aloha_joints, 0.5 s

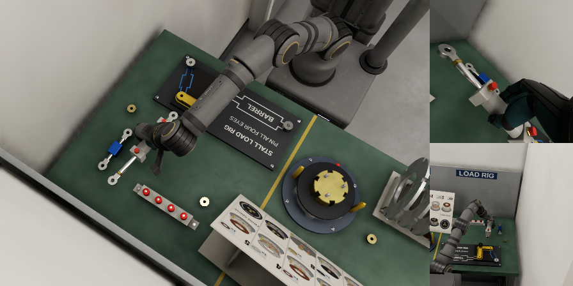R joints 26 49 17 57 -52 75 95, 565 -263 74, 0 0 -100, -10 -99 0, 25, tips 13 20 104, 18 57 105, 3 58 105. Torso joints 522. Base. Camera 789 38 1066, -30 -14 -94, -53 85 4
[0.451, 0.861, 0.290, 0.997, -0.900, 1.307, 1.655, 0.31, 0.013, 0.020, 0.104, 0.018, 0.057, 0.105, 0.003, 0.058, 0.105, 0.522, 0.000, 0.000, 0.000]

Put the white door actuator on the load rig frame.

[0.456, 0.636, 0.245, 1.223, -0.768, 1.510, 1.945, 0.12, 0.015, 0.044, 0.096, 0.017, 0.040, 0.099, 0.004, 0.049, 0.102, 0.522, 0.000, 0.000, 0.000]
